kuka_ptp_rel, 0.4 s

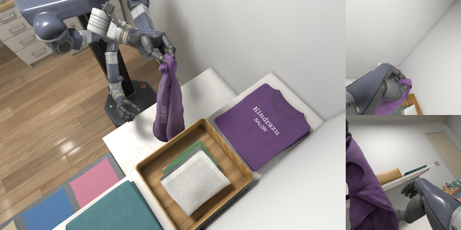R joints 82 -55 -38 95 112 -59 -96, 466 -96 274, 91 41 -7, 38 -74 56, 46, tips 15 16 124, 21 77 126, 4 77 125, -13 78 122, -27 80 109. L joints -23 95 -31 65 -38 -110 118, 601 27 761, 97 -9 -24, -9 -100 0, 0, tips 18 -47 121, 21 -60 126, 4 -55 125, -12 -51 122, -28 -53 109. Torso joints 679. Base. Camera 920 -181 1286, -30 22 -93, 59 81 0

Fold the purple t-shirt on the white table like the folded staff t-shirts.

R: PTP_REL {A1 7.51, A2 4.92, A3 -4.15, A4 -15.69, A5 10.77, A6 -12.49, A7 -14.39}
R: GRIP(48.6)
R: SET_index({index_x 0.0, index_y 1.2, index_z 0.0})
R: SET_middle({middle_x 0.0, middle_y 1.1, middle_z 0.0})
R: SET_little({little_x 0.0, little_y 1.0, little_z 0.0})
L: PTP_REL {A1 -2.78, A2 0.44, A3 -1.28, A4 -3.45, A5 -1.15, A6 0.93, A7 3.02}
L: GRIP(0.4)
